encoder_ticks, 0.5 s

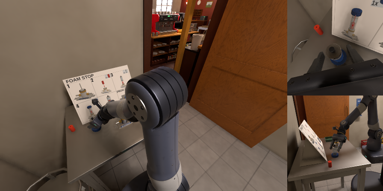R joints -17 20 108 -116 -25 -85, 494 222 65, 47 54 -70, 75 -66 0, 64. Torso joints 403. Camera 18 117 580, 70 -33 -63, -43 -91 0
1853,2275,3272,727,1765,1080,64,403

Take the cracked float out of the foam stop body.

1931,2118,3298,562,1656,1243,64,403
